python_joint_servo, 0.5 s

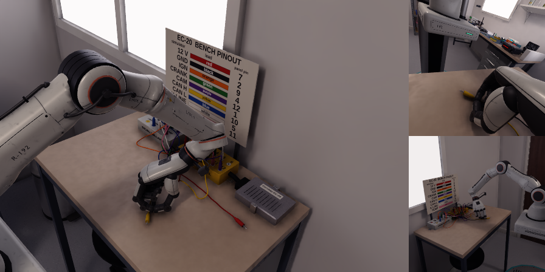R joints 9 55 79 -128 -107 72, 526 -27 2, -25 -8 -97, -64 76 10, 0, tips 25 58 155, 27 74 157, 9 62 103, -14 57 92, -30 56 83. Torso joints 582. Base. Camera 57 -570 778, 65 51 -57, 65 -76 6
arm.servo_j([0.149, 0.962, 1.375, -2.242, -1.860, 1.252])
arm.gripper.move(0.000)
arm.move_thumb(0.025, 0.058, 0.155)
arm.move_index(0.027, 0.074, 0.157)
arm.move_middle(0.009, 0.062, 0.103)
arm.move_ring(-0.014, 0.057, 0.092)
arm.move_little(-0.030, 0.056, 0.083)
torso.move(0.582)
base.move(0.000, 0.000, 0.000)

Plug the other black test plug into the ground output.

arm.servo_j([0.080, 0.984, 1.300, -2.390, -1.916, 1.130])
arm.move_thumb(0.026, 0.070, 0.148)
arm.move_index(0.029, 0.062, 0.150)
arm.move_middle(0.009, 0.061, 0.094)
arm.move_ring(-0.014, 0.058, 0.084)
arm.move_little(-0.030, 0.058, 0.076)
